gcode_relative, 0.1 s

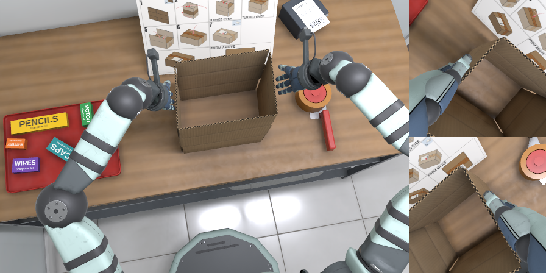R 575 -161 332, 13 90 -41, 22 -43 -88, 25, tips 47 87 63, 22 120 82, 4 129 86, -15 121 82. L 584 24 325, 8 -91 -41, -22 -42 88, 25, tips 47 -87 63, 22 -121 81, 3 -128 86, -15 -122 82. Base. Camera 231 59 1222, 25 -5 -97, -18 -98 1

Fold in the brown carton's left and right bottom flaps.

T1 G91 G1 X1.2 Y13.9 Z-4.8 A0.0 B0.0 C0.0 S24.5
T2 G91 G1 X0.6 Y-14.4 Z-4.5 A-0.1 B-0.1 C0.0 S24.5
